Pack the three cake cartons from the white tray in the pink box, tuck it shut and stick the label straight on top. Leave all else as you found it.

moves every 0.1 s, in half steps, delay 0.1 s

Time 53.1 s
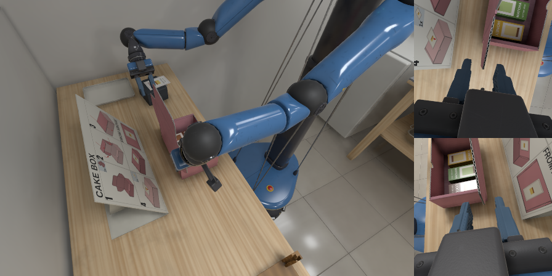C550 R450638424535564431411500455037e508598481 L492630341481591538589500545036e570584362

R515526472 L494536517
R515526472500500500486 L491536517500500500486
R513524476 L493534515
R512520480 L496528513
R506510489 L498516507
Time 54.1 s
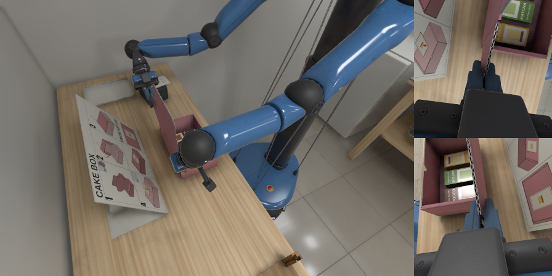C550 R455645416535564432411499455007e511600477 L490641346481591538589500545007e570586365

hold
R500500500500502500500 L501498501500498500500
R504500501500510500500 L504498504500488500500
R508500503500522500500 L508498506500478500500
R514500503500530500500 L511500509499470501500
R518500505500534500500 L514500512500466500500
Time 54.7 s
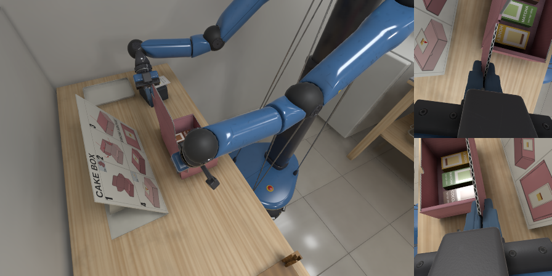C550 R455645416529564429407499462007e516604479 L491641346478591536585500553007e572590367

R518500505500536500500 L515500513500464500500
R517500500500536500500 L513498513500464500500
R516500499500536500500 L510500513500464500500
R517500497500536500500 L508500514500464500500
R517500497500538500500 L508500514501464499500
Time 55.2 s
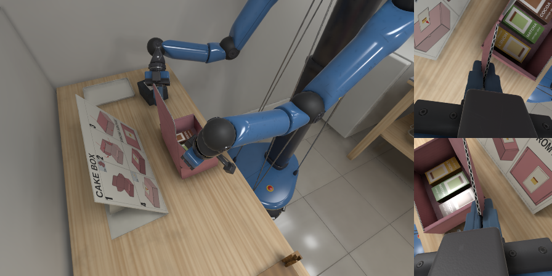C550 R459645418504565424400499495007e534617483 L494641349467591526563501578007e581603374

R518500496500538500500 L507500516501464499500
R517500495500536500500 L507500516500464500500
R516500493499536501500 L505500517500464500500
R516500493499536501500 L505500517500464500500
R516502493500536500500 L503500517500464500500
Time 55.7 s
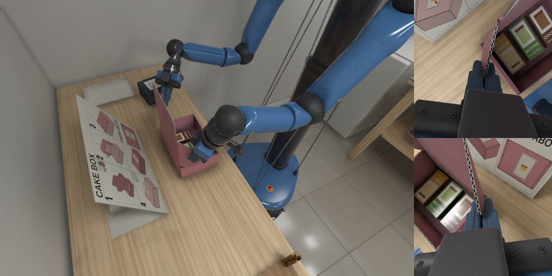C550 R464645417477565427404499529007e551623486 L496641353460591514533500595007e588610380

R514502492500536500500 L503500517500464500500
R513502490500536500500 L501500518500464500500
R513502490500536500500 L500500517500464500500
R511502489500536500500 L498500516500466500500
R513502487500536500500 L497500517500466500500
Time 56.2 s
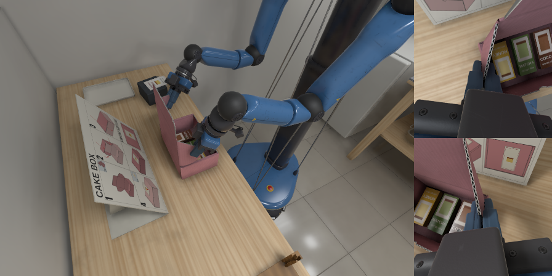C550 R468645415454564439420500560007e563625488 L497641357458591499498500600007e592614387

R510502487500536500500 L497500517500464500500
R510504487499536501500 L497502517500464503500
R511504489497536506500 L497504517499466504500
R510504490496530507500 L498502516497470506500
R509506492496524507500 L501504513497476508500
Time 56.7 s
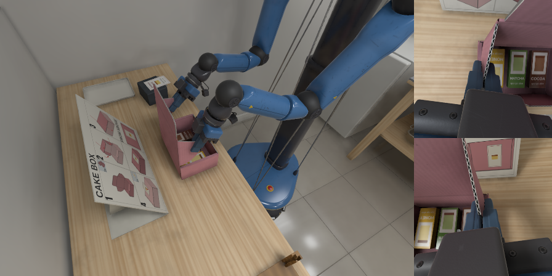C550 R471645412435562457445500583007e568626489 L497641362459590484465500594007e593616392

R510508496494518508500 L505506511497484511500
R511510500491512514500 L508508511493490515500
R513514504490508521500 L513514510490494521500
R513516507488506525500 L517516512488496525500
R513518507487502527500 L518518510487498527500
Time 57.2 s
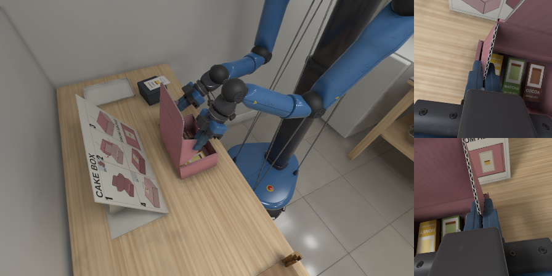C550 R474648412421550464458501591007e572626493 L498644365450582472451500587007e602620397

R510520507487498529500 L517520509485502528500
R510520507488496528500 L514522506485504528500
R510520507490496527500 L515522504485504525500
R508518506491496522500 L514520503487504521500
R507514504493496518500 L511516503490506515500
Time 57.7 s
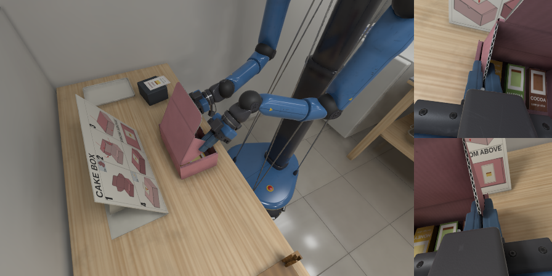C550 R477652414412523458457501590007e578626499 L503649367431562463453499588007e621625402

R503508503497496511500 L506510503494504508500
L503504500
hold
hold
L500502500500500500517
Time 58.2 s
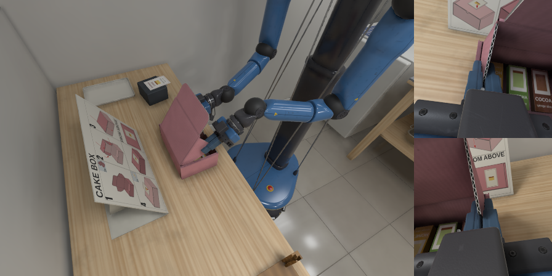C550 R478654414412514454454499589007e579626500 L504651367425554462455500589007e627626403

L503500500
L513492504
L525480512
L538472519
L546464525499500499503
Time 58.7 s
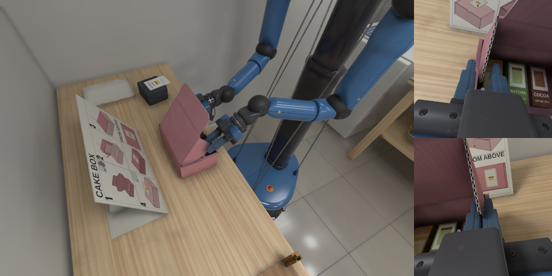C550 R478654414412514455454499589007e579626500 L508648369425554462455500589024e629626404

L543456533493510493500
L533446537485522487504
L518434544479534481500
L501426550476542478504
L486422549476548481500
